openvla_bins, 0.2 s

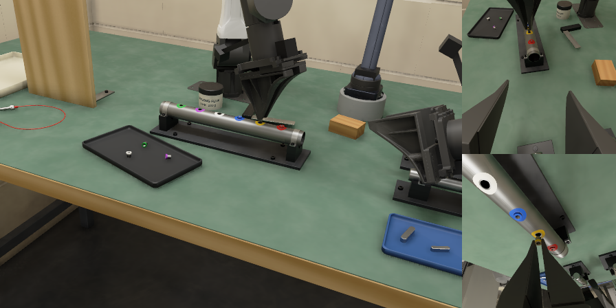R 53 -74 802, 22 95 21, 70 -30 65, 8. L 240 -51 710, -77 13 63, 61 -17 78, 75. Camera 1189, 4 -88 -47

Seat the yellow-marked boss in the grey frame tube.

128 131 129 129 122 125 15 128 128 128 128 128 128 255
